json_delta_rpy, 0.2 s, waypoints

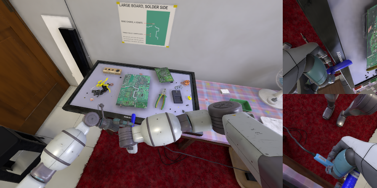R 470 41 522, 69 -8 -72, -71 10 -69, 13, tips 20 42 153, 30 75 154, 6 76 155. L 524 69 611, -5 -100 0, -1 1 100, 29, tips 21 -34 153, 30 -84 155, 5 -83 154. Base. Head 0 52. Camera 227 0 1324, 62 0 -78, 0 -100 0

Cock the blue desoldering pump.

{"right": {"position": {"x": 8.9, "y": -2.8, "z": -2.3}, "rotation": {"roll": 0.2, "pitch": 3.3, "yaw": -1.0}, "grip": 0.00, "thumb": {"thumb_x": 3.4, "thumb_y": 28.6, "thumb_z": -11.1}, "index": {"index_x": -0.9, "index_y": -18.9, "index_z": -7.5}, "middle": {"middle_x": 0.8, "middle_y": -11.3, "middle_z": -4.6}}, "left": {"position": {"x": 1.0, "y": 0.9, "z": -1.0}, "rotation": {"roll": 0.0, "pitch": 0.1, "yaw": 0.0}, "grip": 0.21, "thumb": {"thumb_x": 0.0, "thumb_y": -2.5, "thumb_z": 0.0}, "index": {"index_x": 0.0, "index_y": 0.0, "index_z": -1.1}, "middle": {"middle_x": 0.0, "middle_y": 4.0, "middle_z": 0.0}}}
